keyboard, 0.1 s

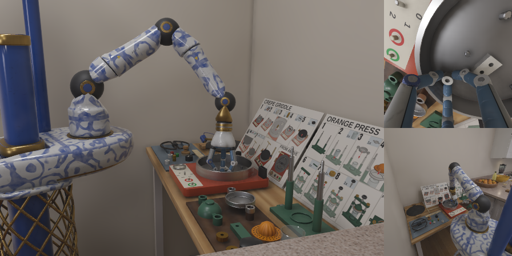R 107 409 1093, -4 98 -19, 93 11 34, 20, tips 0 -18 146, 15 8 146, -17 9 146. Base. Camera 462, 0 22 98, 100 0 0

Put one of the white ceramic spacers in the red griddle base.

> r8 w1 z12 thumb 0 -4 0 index 4 2 0 middle -3 2 0
